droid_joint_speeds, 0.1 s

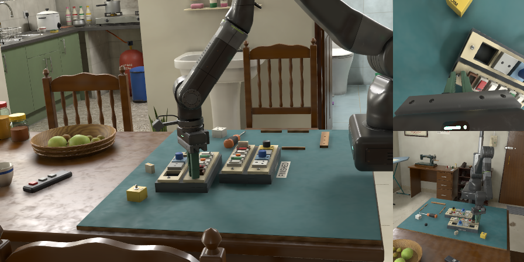R joints -17 60 82 0 38 -13, 585 92 63, 0 0 -100, 50 -87 0, 12. Torso joints 526. Base. Camera 270 1503 573, 20 -94 -26, -98 -19 -7

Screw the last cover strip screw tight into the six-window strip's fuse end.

[0.00, 0.00, 0.00, 0.00, -0.01, -2.08, 0.89, 0.000, 0.000, 0.000, 0.00]
